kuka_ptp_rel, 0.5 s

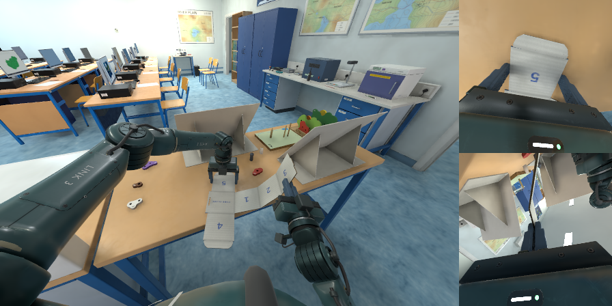R joints -8 14 -28 130 -40 -37 55, 463 -117 162, 99 11 -1, -11 97 22, 2. L joints 88 11 -118 53 -74 67 45, 583 109 12, 0 0 -100, 10 -99 0, 99. Torso joints 379. Base. Camera 114 13 522, 79 12 -60, 15 -99 0

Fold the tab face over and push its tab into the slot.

R: PTP_REL {A1 13.20, A2 -3.15, A3 -18.84, A4 -2.57, A5 -9.52, A6 -17.95, A7 -34.96}
R: GRIP(0.4)
L: PTP_REL {A1 -0.05, A2 -0.03, A3 -0.02, A4 -0.03, A5 -0.03, A6 -0.05, A7 0.02}
L: GRIP(93.4)
